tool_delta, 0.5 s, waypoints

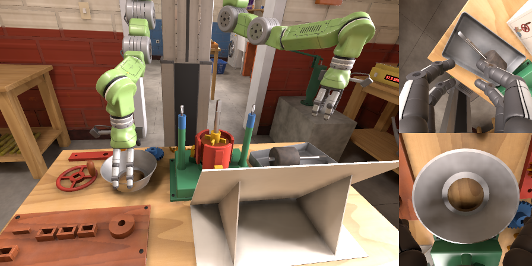R -202 424 503, 0 100 0, -14 0 99, 126, tips 18 -101 127, 18 102 129, -18 102 129, -18 -102 129. L 441 270 641, 0 100 0, -67 0 -74, 33, tips 19 25 147, 18 -25 147, -18 -24 147, -18 25 146. Base. Camera 490, 3 50 86, 100 -5 0

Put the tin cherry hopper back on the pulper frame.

R499501512500500500500t500500500i500500500m500500500r500500500 L500500500500500500501t500500500i500500500m500500500r500499500 B500500500
